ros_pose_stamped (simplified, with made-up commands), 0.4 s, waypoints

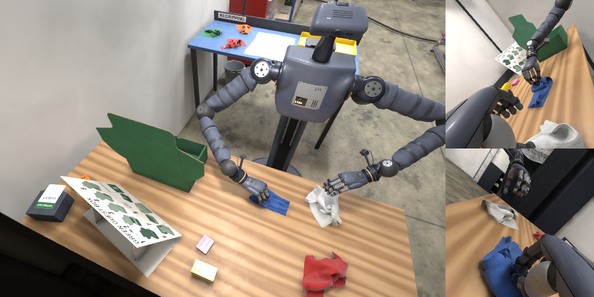R 465 -83 30, 7 42 -91, 13 90 42, 2, tips 15 38 123, 21 55 126, 4 55 125, -13 50 122, -28 52 109. L 381 196 118, 20 -38 -91, -41 80 -42, 56, tips 15 -12 124, 21 -83 125, 4 -83 125, -13 -83 122, -28 -84 109. Base. Camera 1003 -134 962, -62 -18 -76, -30 95 2
right_pose: {position: {x: 0.4654, y: -0.0829, z: 0.0303}, orientation: {x: 0.073, y: 0.974, z: 0.215, w: 0.018}}
right_gripper: {position: 0.0017}
right_thumb: {thumb_x: 0.0151, thumb_y: 0.0384, thumb_z: 0.1229}
right_index: {index_x: 0.0206, index_y: 0.0551, index_z: 0.1255}
right_middle: {middle_x: 0.0038, middle_y: 0.0553, middle_z: 0.1248}
right_ring: {ring_x: -0.0130, ring_y: 0.0503, ring_z: 0.1215}
right_little: {little_x: -0.0279, little_y: 0.0519, little_z: 0.1095}
left_pose: {position: {x: 0.3811, y: 0.1959, z: 0.1177}, orientation: {x: -0.231, y: 0.948, z: -0.211, w: 0.053}}
left_gripper: {position: 0.0562}
left_thumb: {thumb_x: 0.0151, thumb_y: -0.0116, thumb_z: 0.1243}
left_index: {index_x: 0.0213, index_y: -0.0828, index_z: 0.1248}
left_middle: {middle_x: 0.0039, middle_y: -0.0827, middle_z: 0.1250}
left_ring: {ring_x: -0.0126, ring_y: -0.0828, ring_z: 0.1219}
left_little: {little_x: -0.0277, little_y: -0.0845, little_z: 0.1091}
base: {forward: 0.0000, left: 0.0000, turn_left: 0.000}

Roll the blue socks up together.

right_pose: {position: {x: 0.4655, y: -0.0833, z: 0.0266}, orientation: {x: 0.073, y: 0.972, z: 0.222, w: 0.018}}
right_gripper: {position: 0.0000}
right_thumb: {thumb_x: 0.0151, thumb_y: 0.0388, thumb_z: 0.1232}
right_index: {index_x: 0.0208, index_y: 0.0501, index_z: 0.1248}
right_middle: {middle_x: 0.0036, middle_y: 0.0530, middle_z: 0.1250}
right_ring: {ring_x: -0.0121, ring_y: 0.0480, ring_z: 0.1216}
right_little: {little_x: -0.0279, little_y: 0.0494, little_z: 0.1095}
left_pose: {position: {x: 0.3814, y: 0.1959, z: 0.1176}, orientation: {x: -0.231, y: 0.948, z: -0.211, w: 0.053}}
left_index: {index_x: 0.0209, index_y: -0.0836, index_z: 0.1247}
left_middle: {middle_x: 0.0038, middle_y: -0.0825, middle_z: 0.1250}
left_little: {little_x: -0.0276, little_y: -0.0845, little_z: 0.1091}
